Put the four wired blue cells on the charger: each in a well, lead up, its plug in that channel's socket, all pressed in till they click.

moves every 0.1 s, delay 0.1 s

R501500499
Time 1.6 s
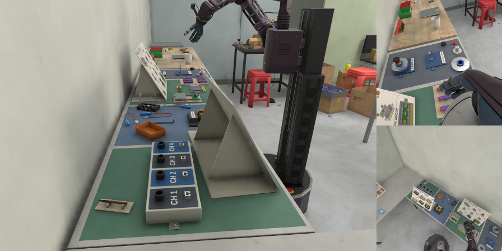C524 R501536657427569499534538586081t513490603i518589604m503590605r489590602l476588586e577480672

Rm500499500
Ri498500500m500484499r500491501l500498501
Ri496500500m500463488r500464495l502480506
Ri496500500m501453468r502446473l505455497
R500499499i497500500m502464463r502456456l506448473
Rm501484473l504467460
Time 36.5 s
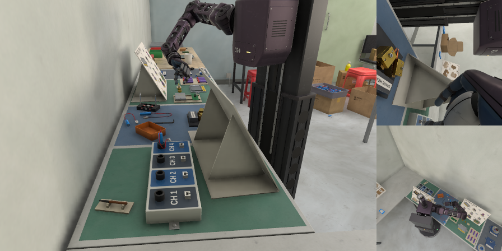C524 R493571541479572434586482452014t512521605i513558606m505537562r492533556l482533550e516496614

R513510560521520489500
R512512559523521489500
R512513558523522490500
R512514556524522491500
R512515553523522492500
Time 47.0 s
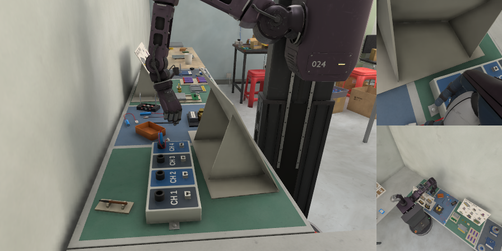C524 R486587467489591540551539423014t512521605i513558606m506537562r492534556l482533549e493474470

R500502503511532509500
R499503503512531509500
R499504502511530510500
R498505502511531512500
R498505502510531513500
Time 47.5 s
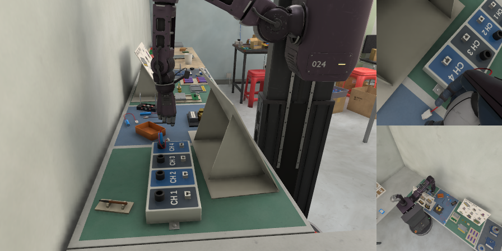C524 R486588470503581559498559419014t512521605i512558606m506537562r492534556l482533550e492473461

R497506502510530514500
R497506501509530515500
R497506501509529515500
R496507501508529516500e495512489
R495508501507529516500
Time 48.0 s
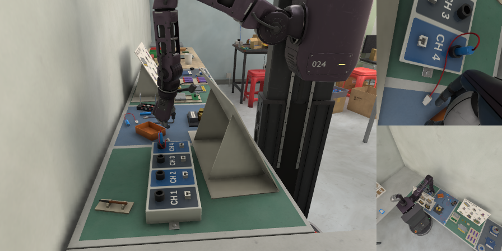C524 R484591471518573566446563445014t512521605i512558606m506537562r492534556l482533550e490478455

R495508500505529517500
R495508500505529518500
R496509500504527517500
R496509500503523515500
R496509499501519513500
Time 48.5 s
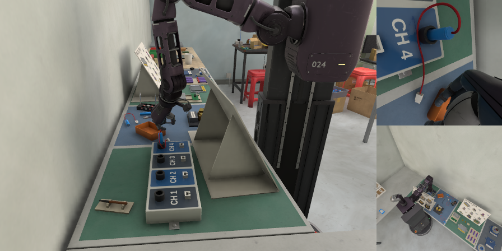C524 R482595471528574561412545485014t512521605i512558606m506537562r492534556l482533550e487485455

R497509499501515511500
R499507500501509507500
hold
R501501499
hold
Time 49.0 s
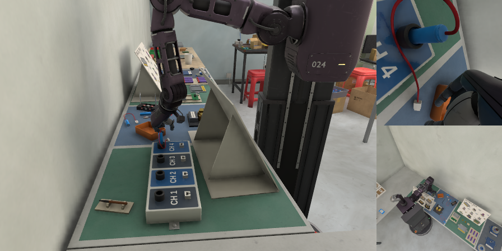C524 R480599471529577557406534503014t512521605i512558606m506537562r492534556l482533550e486490456

hold
R501509501500501505500
R501519501500502510500
R501524501500502509500
R501522500
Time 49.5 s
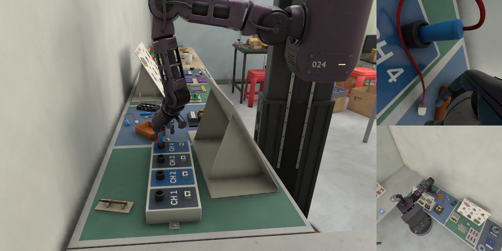C524 R480605471523579556403525505014t512521605i512558606m506537562r492534556l482533550e485498458

R501513500
R501505499
hold
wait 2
R501500500t500506500i500493500
hold
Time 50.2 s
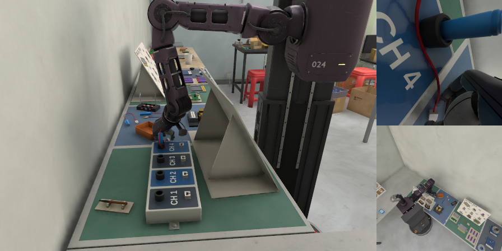C524 R480609471523580556403525505012t512522605i512557606m506537562r492534556l482533550e484502458

Ri501493500
Rt500505500i501493500
Rt500505500i501493500
Rt500505500i501493499
Rt500506500i501494499
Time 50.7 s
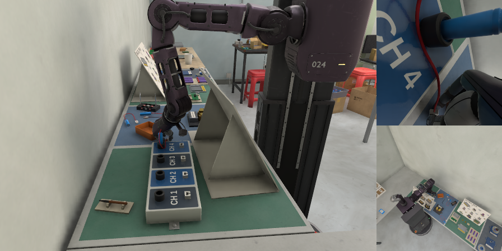C524 R480609471523580556403525505000t512529605i514547606m506537562r492534556l482533550e484502458

Rt500506498i501493498r500500499
Rt501512495i502488495m500500498r500500498l501500498
Rt502516493i503483492m500500497r500500497
R501491499i503484493
R502477497500499499500t502516494m500500497r500500498l501500498
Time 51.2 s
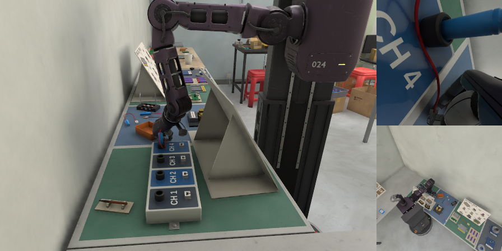C524 R480608471523580556403525505000t513530604i514545605m506537559r492534553l482533548e484501458

R504464494498494494500r500500498
R505457489495485486500m500500497r500500498l500500498
R506459487493478480500
R507467487492474478500m500500497r500500498l500500498
R507476488491472478500
